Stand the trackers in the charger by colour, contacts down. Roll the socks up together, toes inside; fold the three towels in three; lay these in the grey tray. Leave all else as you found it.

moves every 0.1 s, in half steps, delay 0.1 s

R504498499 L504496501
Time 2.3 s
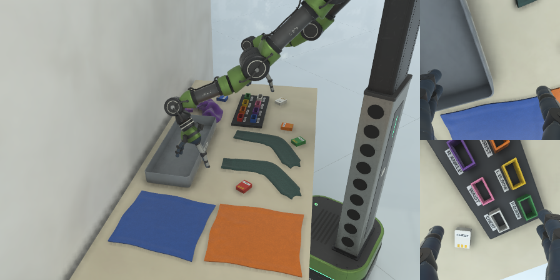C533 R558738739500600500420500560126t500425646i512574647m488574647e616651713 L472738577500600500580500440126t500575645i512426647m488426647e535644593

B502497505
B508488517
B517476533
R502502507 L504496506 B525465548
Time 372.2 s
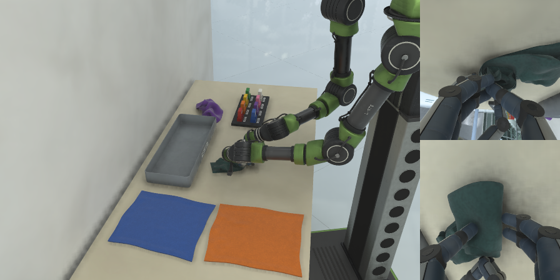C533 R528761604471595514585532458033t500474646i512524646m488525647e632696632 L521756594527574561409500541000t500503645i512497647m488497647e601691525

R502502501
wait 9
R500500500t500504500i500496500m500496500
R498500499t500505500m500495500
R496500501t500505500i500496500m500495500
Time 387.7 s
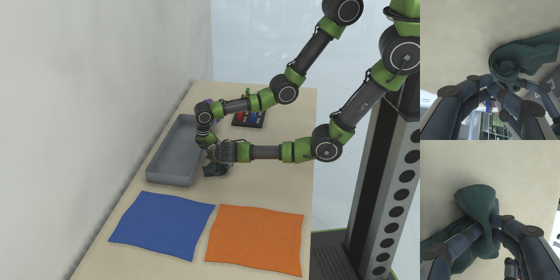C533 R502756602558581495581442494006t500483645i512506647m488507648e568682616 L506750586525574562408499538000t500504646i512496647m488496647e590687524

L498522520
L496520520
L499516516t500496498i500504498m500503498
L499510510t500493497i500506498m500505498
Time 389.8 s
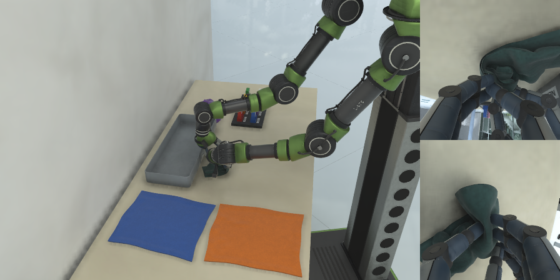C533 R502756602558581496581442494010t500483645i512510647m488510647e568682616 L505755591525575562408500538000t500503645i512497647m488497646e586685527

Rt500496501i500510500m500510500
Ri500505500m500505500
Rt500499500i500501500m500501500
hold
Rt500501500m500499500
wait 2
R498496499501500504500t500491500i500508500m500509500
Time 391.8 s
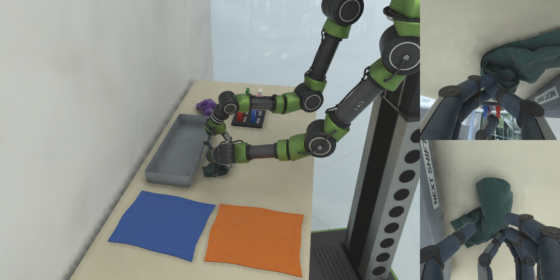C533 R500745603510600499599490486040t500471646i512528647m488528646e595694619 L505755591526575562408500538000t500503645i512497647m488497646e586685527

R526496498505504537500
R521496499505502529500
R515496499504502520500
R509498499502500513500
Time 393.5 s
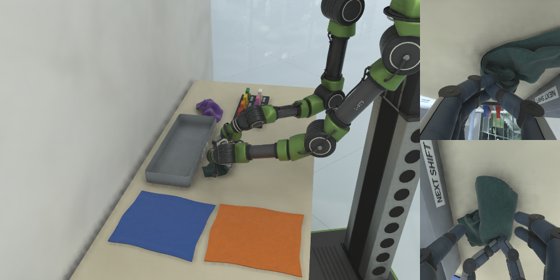C533 R505751602473596505595527482068t500457646i512541647m488542646e618697624 L505755591525575562408500538000t500503645i512497647m488497646e585684527

R503530497501502509500
R503526497502500507500
R503522497500500506500
R503518499
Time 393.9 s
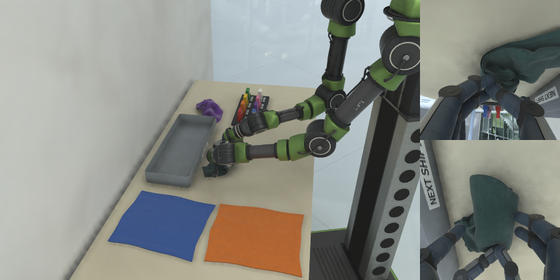C533 R505756601468595507593532482068t500457646i512541647m488542646e620697624 L505755591525575562408500538000t500503645i512497647m488497646e585684527

R502516501
R502510501501502503500
R502508501
hold
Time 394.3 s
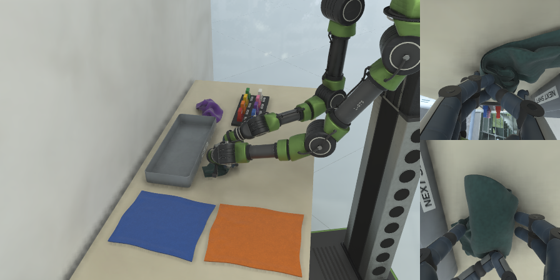C533 R505759601467594507592534482068t500457646i512541647m488542646e620697624 L505755591525575562408500538000t500503645i512497647m488497646e585684527

R503500499500500500500
hold
hold
hold
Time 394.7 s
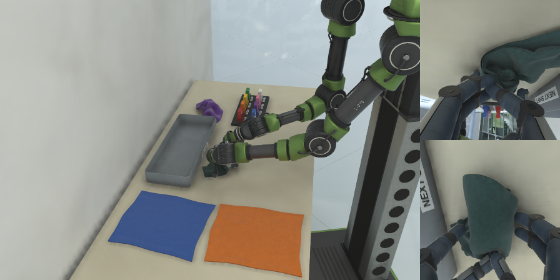C533 R505759601467594507592534481068t500457646i512541647m488542646e620697624 L505755591525575562408500538000t500503645i512497647m488497646e585684527

R502498501499500502500t500504500i500496500m500496500
R502500501501500504500t500505500i500495500m500495500
R502500501501500509500t500505500i500495500m500495500
R503500499503500511500t500505500i500495500m500495500
R503500499503500516500t500505500i500495500m500495500
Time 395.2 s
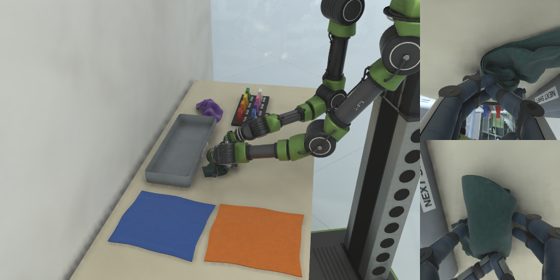C533 R505760601464593507591537482059t500462646i512537647m488537646e620697625 L505755591525575562408500538000t500503645i512497647m488497646e585684527

R503500499503500516500t500505500i500495500m500495500
R504502499503500518500t500505500i500495500m500495500
R504502499503500516500t500505500i500495500m500495500
R504502499503500516500t500506500i500495500m500495500
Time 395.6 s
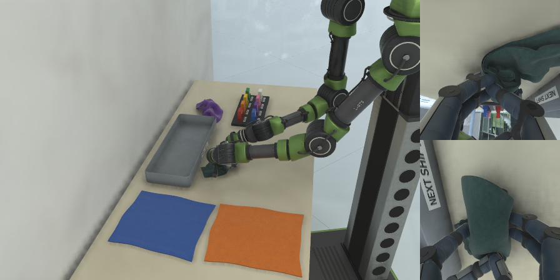C533 R505760601456589509588545482047t500468646i512532647m488532647e622697626 L505755591525575562408500538000t500503645i512497647m488497646e585684527

R503500499503500516500t500506500i500495500m500495500
R503500499503498516500t500506500i500495500m500495500
R503502499503498516500t500506500i500495500m500495500
R504502499503500516500t500506500i500495500m500495500
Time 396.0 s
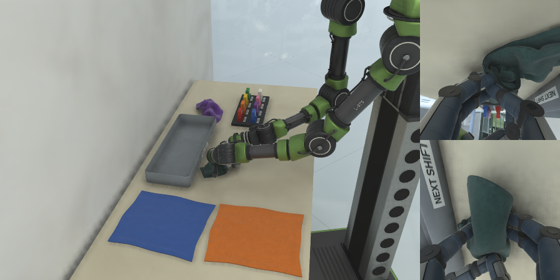C533 R505760601448585510583553483035t500474646i512526647m488526647e624697626 L505755591525575562408500538000t500503645i512497647m488497646e585684527

R504502499501500515500t500506500i500495500m500495500
R504500499502500513500t500506500i500495500m500495500
R503500499502500513500t500506500i500495500m500495500
R503500499503500511500t500506500i500494500m500495500
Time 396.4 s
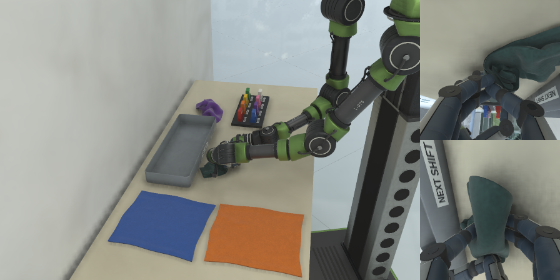C533 R506760601442580511579559484024t500481646i512521647m488521647e625697627 L505755591525575562408500538000t500503645i512497647m488497646e585684527

Rt500507500i500494500m500495500
Rt500507499i500494500m500494500
Rt500508498i500493499m500494499
Rt500503498i500492499m500493499
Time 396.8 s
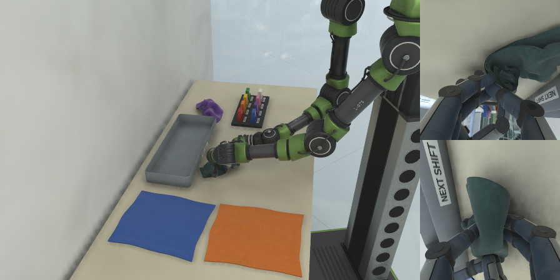C533 R506760601438578512576563485016t500485647i512517648m488518648e626697627 L505755591525575562408500538000t500503645i512497647m488497646e585684527

Ri500492499m500492499
Ri500497499
Rt500503499m500492499
Rm500492499
Ri500496499m500496499
Rt500508497i500493498m500494497
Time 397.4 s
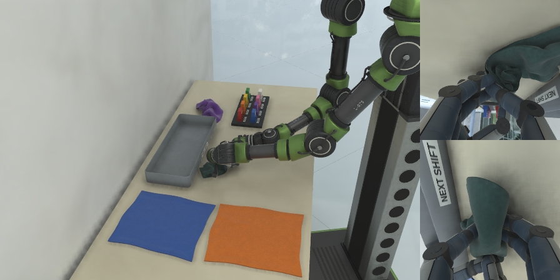C533 R506760601439578512576563485016t500482647i512516648m488514648e626697627 L505755591525575562408500538000t500503645i512497647m488497646e585684527

Rt500512496i500490497m500491496
Rt500514494i500489496m500489495
hold
Rt500513495m500490496
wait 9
L501494496t500495497i500504497m500504497
L502490492t500507500i500493500m500493500
R503494499 L502480482502498501500t500520501i500483500m500482500
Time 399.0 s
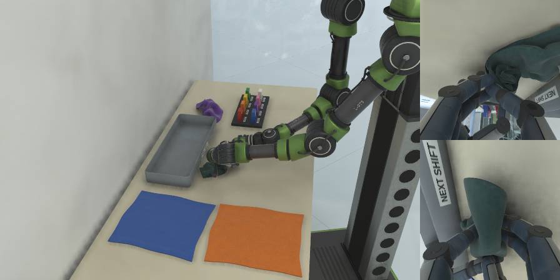C533 R506760601439578512576563485013t500484646i512513647m488513647e626697627 L505755591525575562408500538000t500503645i512497646m488496646e585684527

R504488499499500497500 L503472472503498505500t500521501i500479500m500481500
R504478499498502493500 L505468466505494516500t500518500i500483500m500483500
R506468500498502487500 L507468466508490528500t500509500
R506458500497504482500 L510472470509486537500
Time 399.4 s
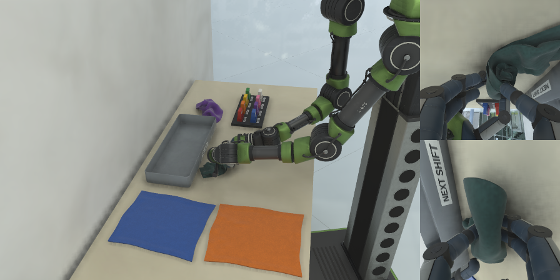C533 R506758601440579512578561484013t500484646i512513647m488513647e626697628 L505751586520575563407495536030t500524645i512477646m488477646e589687525

R506450500496506480500 L513474473509484538500
R504442499495510477500 L514478477508482540500t500501500
R504436501492514472500 L513480479506480540500
R501432503491518468500 L512482481506478540500
